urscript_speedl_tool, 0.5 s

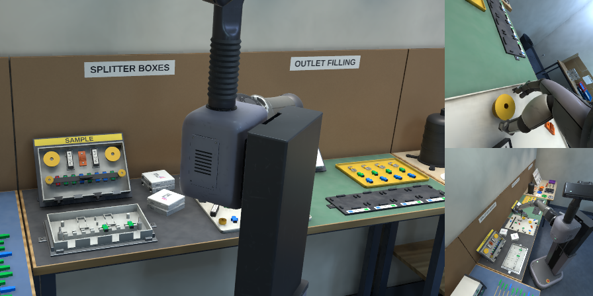R 213 811 1826, 0 100 0, 79 0 -61, 60, tips 13 3 104, 20 76 105, 5 75 105, -8 33 55. Base. Camera 857, 2 36 93, 100 -6 0

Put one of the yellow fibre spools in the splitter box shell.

speedl(in_tool([0.009, -0.001, 0.047, 0.00, 0.00, 0.00]), a=5)
rq_move(64)
set_thumb([0.000, 0.000, 0.000])
set_index([0.000, 0.000, 0.000])
set_middle([0.000, 0.000, 0.000])
set_ring([0.000, 0.000, 0.000])
set_base([0.000, 0.000, 0.000])
